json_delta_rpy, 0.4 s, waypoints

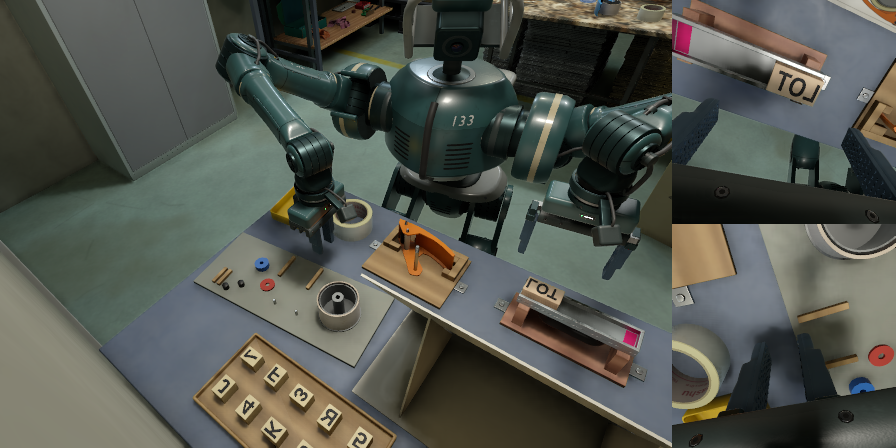R 429 -102 928, -1 0 -100, 99 -11 -1, 25. L 352 301 1009, 0 0 -100, 0 -100 0, 110. Base. Camera 869 229 1513, -59 -40 -70, -49 87 -7

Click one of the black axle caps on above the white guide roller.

{"right": {"position": {"x": 106.4, "y": -117.8, "z": -26.5}, "rotation": {"roll": -0.2, "pitch": -0.4, "yaw": 0.9}}, "left": {"position": {"x": 0.1, "y": 0.1, "z": 0.0}}, "base": {"forward": -0.1, "left": -0.1, "turn_left": 0.0}}
